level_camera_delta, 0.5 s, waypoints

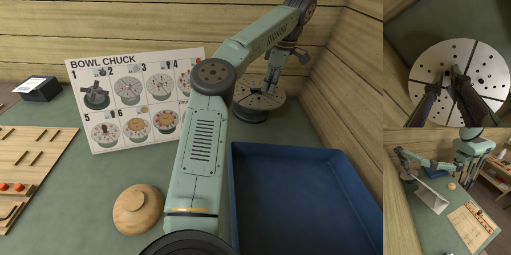R 295 357 576, 0 100 0, -58 0 -81, 16. Base. Head -2 45. Camera 1332, 0 71 71, 100 0 0

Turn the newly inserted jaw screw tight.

R500500493499365500500 B500500500 E499500
